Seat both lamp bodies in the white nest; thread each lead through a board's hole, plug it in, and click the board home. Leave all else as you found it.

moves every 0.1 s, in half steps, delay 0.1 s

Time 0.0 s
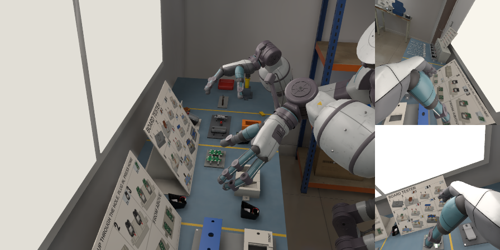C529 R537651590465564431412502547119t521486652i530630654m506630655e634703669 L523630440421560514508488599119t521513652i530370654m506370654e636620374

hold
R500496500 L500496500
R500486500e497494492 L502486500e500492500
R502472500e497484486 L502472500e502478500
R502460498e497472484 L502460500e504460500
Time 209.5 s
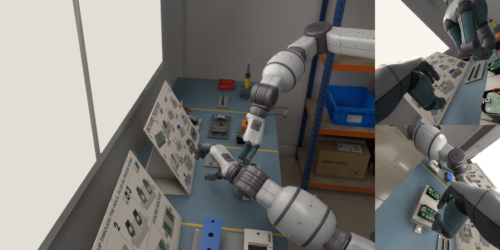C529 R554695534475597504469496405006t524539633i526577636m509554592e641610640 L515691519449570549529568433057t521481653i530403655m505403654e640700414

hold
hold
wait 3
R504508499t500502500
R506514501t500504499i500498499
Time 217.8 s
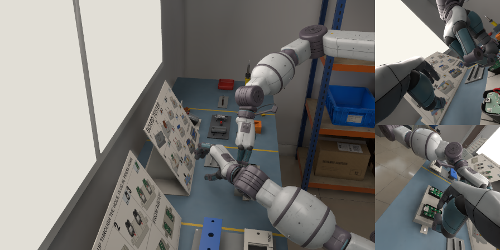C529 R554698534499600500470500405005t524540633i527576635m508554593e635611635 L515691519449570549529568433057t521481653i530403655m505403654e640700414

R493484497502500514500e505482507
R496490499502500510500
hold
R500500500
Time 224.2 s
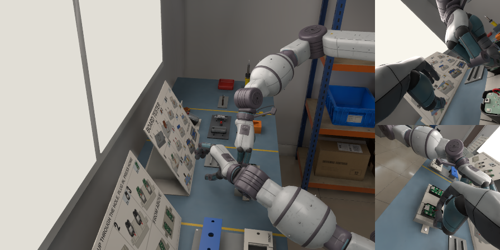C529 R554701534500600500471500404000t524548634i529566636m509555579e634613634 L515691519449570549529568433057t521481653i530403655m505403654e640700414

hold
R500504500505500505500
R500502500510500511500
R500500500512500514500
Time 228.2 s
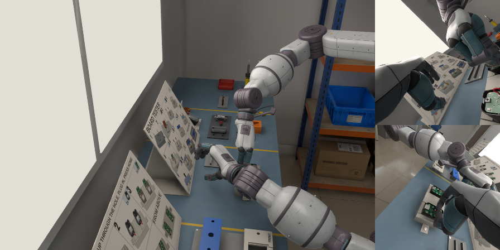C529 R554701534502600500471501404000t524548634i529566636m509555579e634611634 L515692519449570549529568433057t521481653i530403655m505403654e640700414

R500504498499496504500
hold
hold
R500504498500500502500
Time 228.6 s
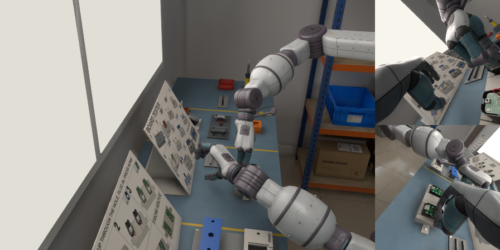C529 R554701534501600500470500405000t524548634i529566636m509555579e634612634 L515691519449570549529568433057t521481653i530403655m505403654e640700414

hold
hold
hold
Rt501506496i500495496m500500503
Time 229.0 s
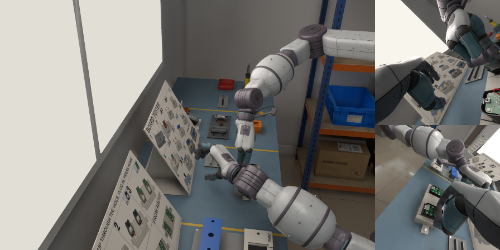C529 R554701534500600500470500405000t524548634i529566636m509555579e634612634 L515691519449570549529568433057t521481653i530403655m505403654e640700414

Rt500499498i499502498m500499508
Rt500495499i498507499m500499511
Rt500494500i498508500m500500508
Rt501494501m500500506
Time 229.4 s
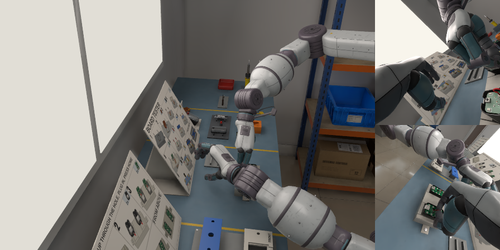C529 R554701534500600500470500404000t524545632i527571635m509554589e634612634 L515691519449570549529568433057t521481653i530403655m505403654e640700414

Rt500498501
hold
hold
hold
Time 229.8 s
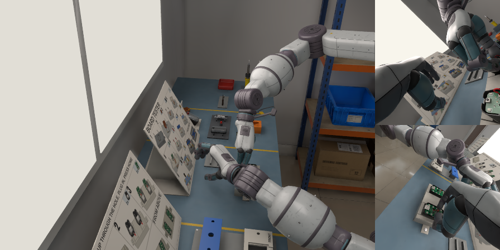C529 R554701534500600500470500405002t524542633i527575635m509554593e634612634 L515691519449570549529568433057t521481653i530403655m505403654e640700414

hold
R502498500500502500500
R502496502500506500500
R502496502
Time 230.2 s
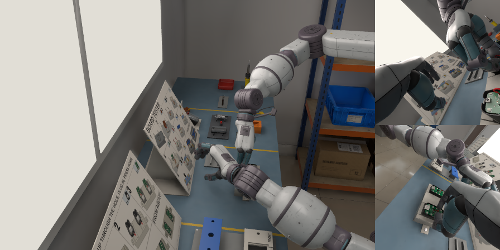C529 R554701534500600500469500405002t524542633i527575635m509554593e634611634 L515691519449570549529568433057t521481653i530403655m505403654e640700414

R500496500
R500496500
R498496500
hold
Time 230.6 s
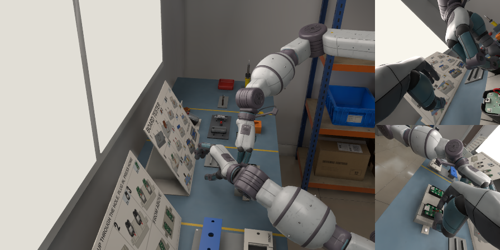C529 R554700534500600500468500405002t524542633i527575635m509554593e635611635 L515691519449570549529568433057t521481653i530403655m505403654e640700414

hold
hold
R500500498500492500500
R499500496500486500500
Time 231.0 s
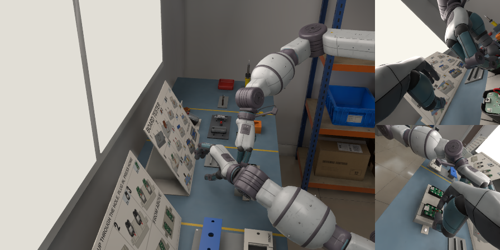C529 R554700534500600500470500405002t524542633i527575635m509554593e634611634 L515691519449570549529568433057t521481653i530403655m505403654e640700414

R499504496
R500508498
hold
hold
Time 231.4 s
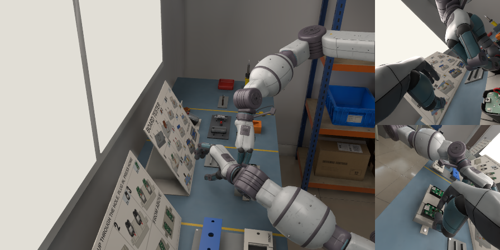C529 R554701533500600500474500404002t524542633i527575635m509554593e634613634 L515691519449570549529568433057t521481653i530403655m505403654e640700414

R500500500
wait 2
Rt500505500i500497501
Rt500506500i500495501
hold
Rt500504500i501494500
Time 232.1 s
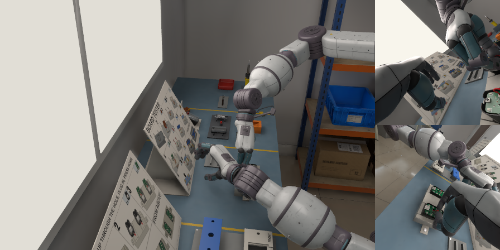C529 R554701534500600500474500404000t524547634i527571636m509554593e634613634 L515691519449570549529568433057t521481653i530403655m505403654e640700414

Rt500498499i501494499
Rt500498500i501494499
Rt500501499i500498499
Rt501505498i501498498m500500498
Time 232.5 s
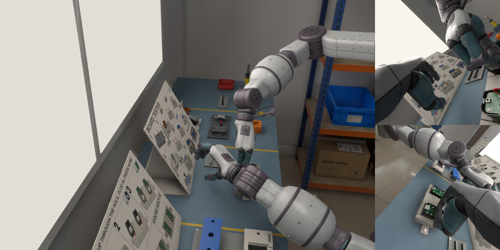C529 R554701533500600500474500404000t524546633i528565636m509554593e634613634 L515691519449570549529568433057t521481653i530403655m505403654e640700414

Rm500500496
hold
Rt500505498i500496498m500500496
R500500500502502502500m500500496e498488500
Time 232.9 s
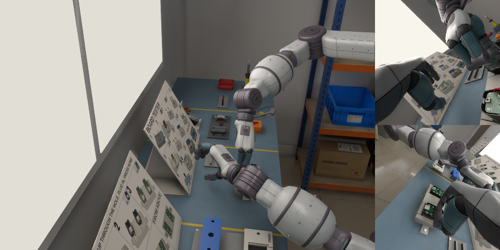C529 R554701534500600500474500404000t524547633i528566635m509554589e634613634 L515691519449570549529568433057t521481653i530403655m505403654e640700414

R500500502507508507500t501506498i501495498m500500496e498474502
R498500502510510513500i501495497m500500497
R500500502511506516500t501506497i501494497m500501497
R500500502510502514500t501507496i501493496m500501497
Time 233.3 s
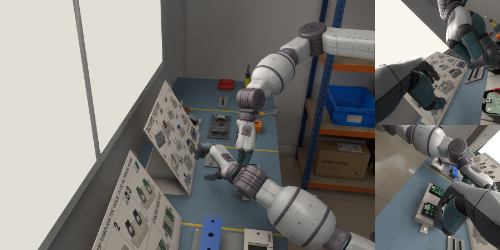C529 R554701534494600506469503405000t524548633i528566636m509554584e634608634 L515691519449570549529568433057t521481653i530403655m505403654e640700414

R502502500508500511500
R502502498505500505500t501508496i501492496m500500498
R501502496t501506497i501494497m500500497
R501502496t501505498i501495498
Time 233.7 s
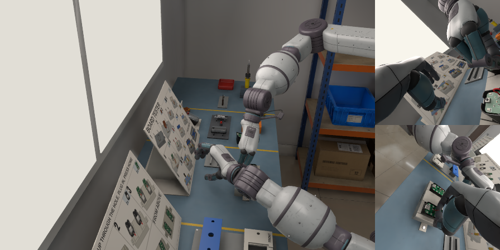C529 R554701534488599511468506405000t524548633i528566636m509555581e633606634 L515691519449570549529568433057t521481653i530403655m505403654e640700414

R503502495t501504498i501496498
R504502497497500496500t501505497i501495497e498496498
R502504498494500491500t501506497i501494497
R500504500490498486500t501507497
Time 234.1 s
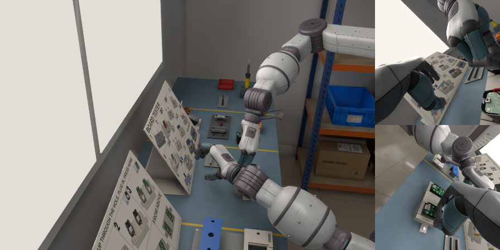C529 R554701534489599509468506405000t524547633i528566636m509555579e633605634 L515691519449570549529568433057t521481653i530403655m505403654e640700414

R500504500485492482500t501508496i501493496
R498504502485496482500t502509496i502492496
R498504502488510486500
R498504502495514493500
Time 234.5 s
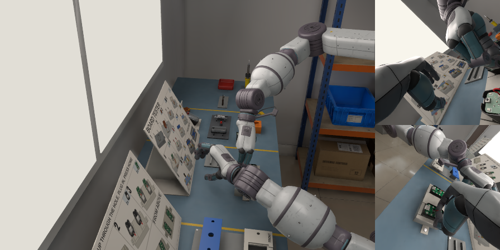C529 R554701533500600500470500405000t524547633i528566636m509555579e634611634 L515692519449570549529568433057t521481653i530403655m505403654e640700414

R500504502500504502500i501492495
R500504500503494506500
Re495496497
hold
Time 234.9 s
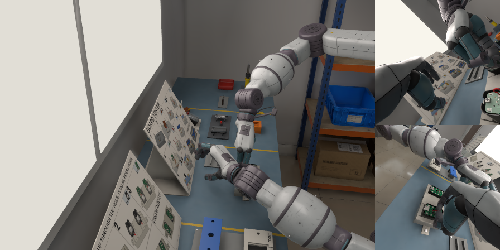C529 R554701534500600500468500405000t524547633i528566636m509555579e634610634 L515691519449570549529568433057t521481653i530403655m505403654e640700414

hold
hold
Rt501508496i501494496
Rt501503498i500500498m500499505
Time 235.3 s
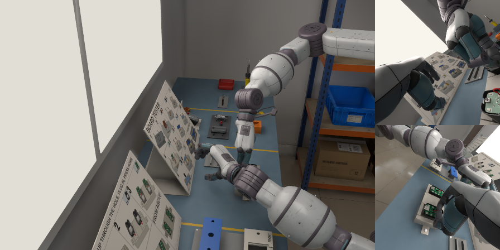C529 R554701534500600500469500405000t524547633i528566636m509555579e634610634 L515691519449570549529568433057t521481653i530403655m505403654e640700414

Rt500497499i499506499m500500507
Rt500495500i499508500m500498510
R500502500t500494501i498508501m499500509
Ri499504501
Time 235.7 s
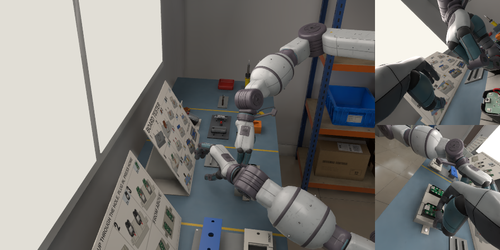C529 R554702534500600500469500405000t524544633i527573635m509554588e634610634 L515691519449570549529568433057t521481653i530403655m505403654e639700414

Ri499501500m500501503
Ri500499500
hold
hold
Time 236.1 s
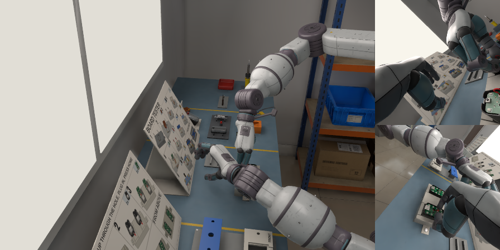C529 R554702534500600500469500405003t524542633i527575635m509554593e634610634 L515691519449570549529568433057t521481653i530403655m505403654e640700414

R500498500t500501500
R500494500
R500492500
R500494500
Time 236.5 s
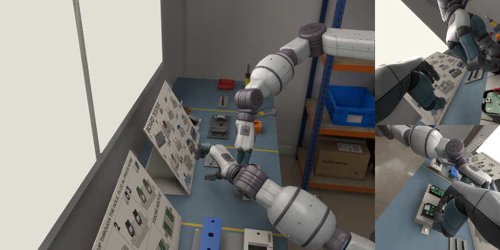C529 R554701534500600500469500405002t524542633i527574635m509554593e634610634 L515691519449570549529568433057t521481653i530403655m505403654e640700414

R500496500
R500496500
R500496500
hold
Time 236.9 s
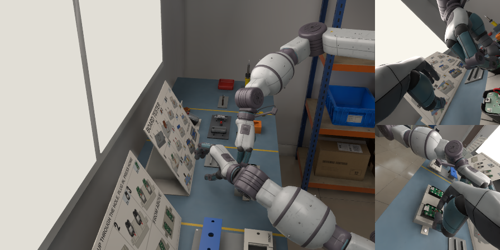C529 R554700534500600500469500405002t524542633i527574635m509554593e634609634 L515691519449570549529568433057t521481653i530403655m505403654e640700414

hold
hold
Rt500503500i500496500
Rt500505500i501495500
Ri501495500
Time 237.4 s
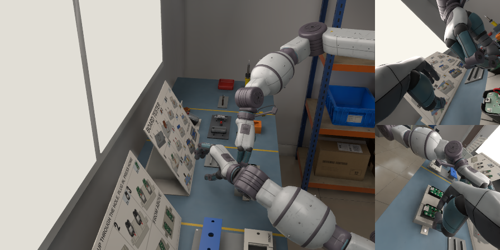C529 R554700534500600500469500405000t524545633i527571636m509554593e634609634 L515691519449570549529568433057t521481653i530403655m505403654e640700414

Rt500504500i501495500
Rt500503500i500495500
Rt500504500
Rt500504500i501495499
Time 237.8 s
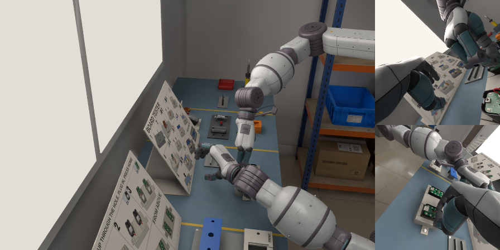C529 R554700534500600500469500405000t524549633i528566636m509554593e634609634 L515691519449570549529568433057t521481653i530403655m505403654e640700414

Rt500504500
Rt500505500
Rt500503498i500497498
Rt501506496i501493496m500500497
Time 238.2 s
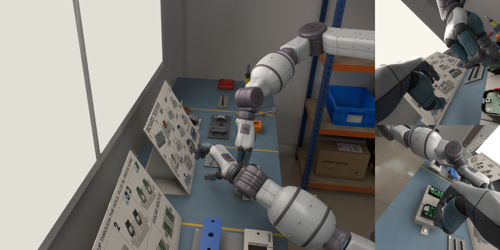C529 R554700534500600500469500405000t524550635i528565637m509554593e634609634 L515691519449570549529568433057t521481653i530403655m505403654e640700414

Rt502509494i502490494m500499496
Rt501511494i502489493m500499496
R500504500t502516490i503484489m500500496
R500506498t502519489i503483488m500500496
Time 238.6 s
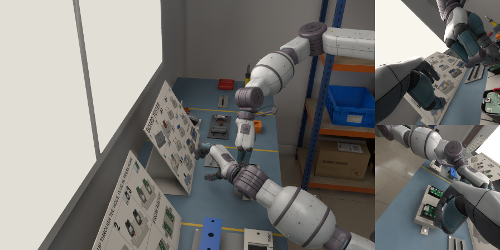C529 R554700534500600500469500405000t524550634i528565636m509554588e634610634 L515691519449570549529568433057t521481653i530403655m505403654e640700414

R500508498t503519489m500500496
R500510500m500500496
R500512500t503518489m500500496
R502514500m500500496
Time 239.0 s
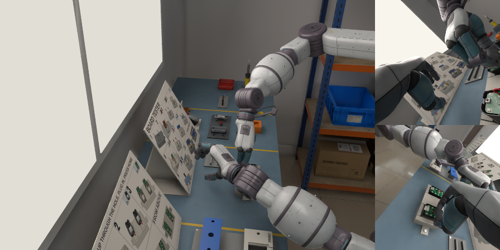C529 R554700533500600499468499405000t524551633i528564635m509554583e634610634 L515691519449570549529568433057t521481653i530403655m505403654e640700414

R502516500m500501497
R502518500m500501498
R502518500m500502498
R502520500502500500500m500501499
